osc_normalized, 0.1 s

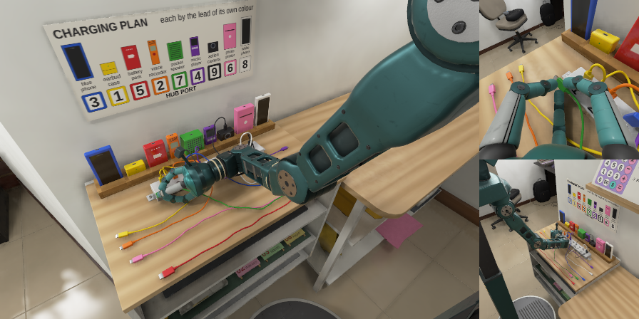R 513 196 44, 45 75 -49, 51 -67 -54, 12, tips 0 -12 149, 14 8 151, -13 8 152. Base. Camera 10 283 592, 61 -42 -67, -55 -83 1

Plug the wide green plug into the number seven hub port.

[0.004, 0.000, -0.005, 0.000, 0.000, 0.000, 1.00, 0.000, 0.000, 0.000, 0.000, 0.000, 0.000, 0.000, 0.000, 0.000, 0.000, 0.000, 0.000]
